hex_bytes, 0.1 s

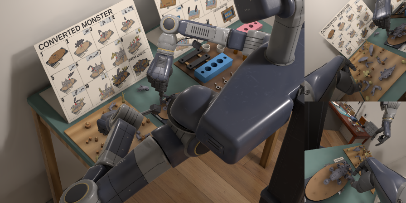R 56 1272 1231, 0 100 -6, -34 -6 -94, 5, tips 15 34 124, 16 62 125, 6 45 63, -10 42 56, -22 42 51. L -91 1216 979, 1 100 1, 47 0 -88, 25, tips 15 -19 125, 15 -75 126, 7 -43 74, -10 -40 66, -21 -39 59. Base. Camera 1345, 1 73 68, 100 -1 0

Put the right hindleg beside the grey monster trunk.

8227EF75180380984AEDB8008008008008008008007F980F8007FA81A8007FF8147AC8098DC80780B78EBD1800800800800800800800800800800800800800800800800800800
